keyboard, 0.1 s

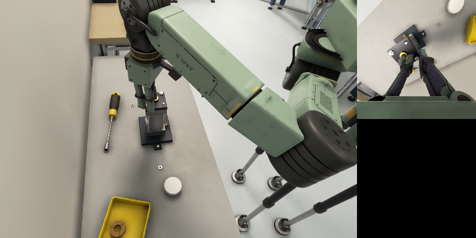R -47 419 389, 0 100 1, -36 0 -93, 13. Base. Camera 584, 6 78 62, 100 -8 0

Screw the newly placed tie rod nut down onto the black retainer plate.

> d1 q12 z3
